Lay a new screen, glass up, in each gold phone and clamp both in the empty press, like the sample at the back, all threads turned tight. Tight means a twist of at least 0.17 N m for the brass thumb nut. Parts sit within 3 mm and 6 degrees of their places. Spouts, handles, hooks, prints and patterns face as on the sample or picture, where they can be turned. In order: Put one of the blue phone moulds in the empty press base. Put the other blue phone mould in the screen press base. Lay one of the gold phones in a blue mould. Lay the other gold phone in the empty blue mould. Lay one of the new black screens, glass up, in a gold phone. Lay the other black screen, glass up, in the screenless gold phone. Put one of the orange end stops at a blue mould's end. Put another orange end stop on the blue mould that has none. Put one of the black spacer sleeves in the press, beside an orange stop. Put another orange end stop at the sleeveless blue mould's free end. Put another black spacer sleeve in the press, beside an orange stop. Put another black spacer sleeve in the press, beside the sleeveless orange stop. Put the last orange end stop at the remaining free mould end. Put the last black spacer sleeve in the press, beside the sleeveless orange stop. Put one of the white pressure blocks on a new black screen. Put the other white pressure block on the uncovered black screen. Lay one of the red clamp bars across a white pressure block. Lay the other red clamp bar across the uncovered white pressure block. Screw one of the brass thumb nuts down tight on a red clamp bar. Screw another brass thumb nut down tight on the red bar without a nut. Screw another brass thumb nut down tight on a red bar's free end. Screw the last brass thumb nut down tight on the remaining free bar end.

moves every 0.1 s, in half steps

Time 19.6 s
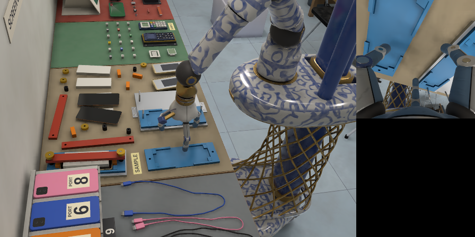C541 R516718469499600506479493598115t500435646i557533647m443533647e564590479

R503500452t500499500
R501506468
R499504486
hold
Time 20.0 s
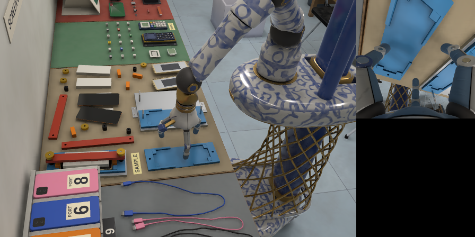C541 R516718463499600507478493597116t500434646i557533647m443533647e565592475

R500500498
R500500500
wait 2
R501498488
R502498476
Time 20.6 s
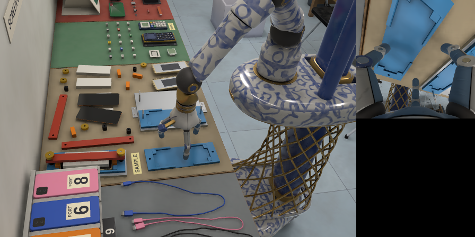C541 R516718462499600506479494597116t500434646i557533647m443533647e565593475

R502500476500502500500
R500500480
R499500486
hold
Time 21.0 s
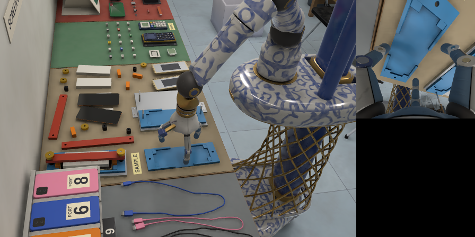C541 R517718457499600506479493598116t500434646i557533647m443533647e566594473

hold
hold
R500506500
R500512500
R500516500
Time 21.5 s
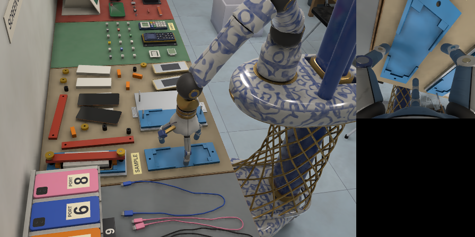C541 R517719457499600506479494598116t500434646i557533647m443533647e566595472

R500518500
R500518500
R500512500
R500506500
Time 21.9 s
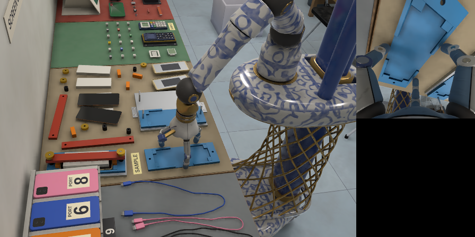C541 R517723457499600506479494598116t500434646i557533647m443533647e564597471

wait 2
Rt500503500i497499500m502499500
Rt500509500i492496500m507496500
Rt500512500i489494500m510494500
Ri489494500m510494500
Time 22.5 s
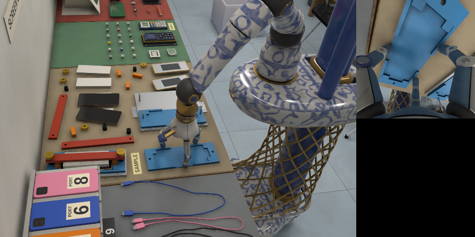C541 R517723457499600506479494598104t500440646i552530646m447531647e564597471

Rt500507500i500499500m510494500
Rt500496500i498497500m502498500
Rt500500501i494495500m505495500
Rt500504501i489493500m508493500
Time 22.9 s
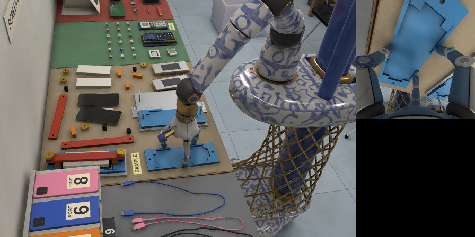C541 R517723457499600506479494598098t500441647i548528646m452529646e564597471

Rt500509500i487492499m512492499
hold
hold
Rm506494500
hold
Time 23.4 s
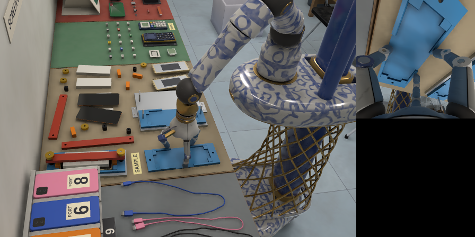C541 R517723457499600506479494598089t500439647i540527646m459527646e564597471

R500498500
R500488500
R500472502
R499454506
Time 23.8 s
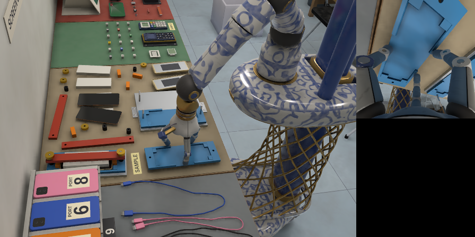C541 R517719457499600506479494598087t500440647i539527646m461527647e565595472

R499438514
R491436545
R486446579
R482464599500502498500
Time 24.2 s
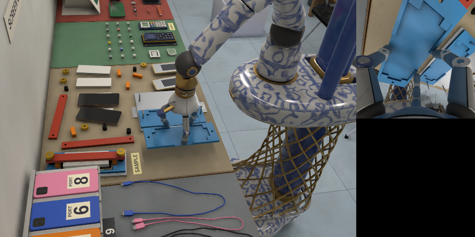C541 R514707469499600506479494598087t500439647i539527646m461527647e568586481

R481480605
R481488607
R481492609
R481492611502502500500
